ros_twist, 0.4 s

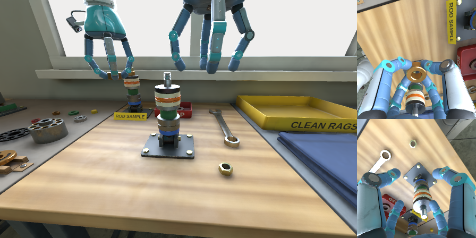R 409 -44 206, 1 1 -100, 3 100 1, 72, tips 0 -43 123, 42 0 123, 0 43 123, -42 0 123. L 504 164 181, 0 0 -100, 88 47 0, 25, tips 0 19 122, 19 0 122, 0 -20 123, -19 0 123. Base. Camera 170 1 210, 91 1 -41, 1 -100 0

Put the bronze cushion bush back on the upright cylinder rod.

right_twist: {linear: {x: -0.073, y: -0.102, z: -0.157}, angular: {x: 0.00, y: 0.00, z: 0.00}}
right_gripper: {position: 0.073}
right_thumb: {thumb_x: 0.000, thumb_y: 0.000, thumb_z: 0.000}
right_index: {index_x: 0.000, index_y: 0.000, index_z: 0.000}
right_middle: {middle_x: 0.000, middle_y: 0.000, middle_z: 0.000}
right_ring: {ring_x: 0.000, ring_y: 0.000, ring_z: 0.000}
left_twist: {linear: {x: -0.055, y: -0.171, z: 0.099}, angular: {x: 0.00, y: 0.00, z: 0.00}}
left_gripper: {position: 0.010}
left_thumb: {thumb_x: 0.000, thumb_y: 0.000, thumb_z: 0.000}
left_index: {index_x: 0.000, index_y: 0.000, index_z: 0.000}
left_middle: {middle_x: 0.000, middle_y: 0.000, middle_z: 0.000}
left_ring: {ring_x: 0.000, ring_y: 0.000, ring_z: 0.000}
cmd_vel: {linear: {x: 0.000, y: 0.000}, angular: {z: 0.000}}
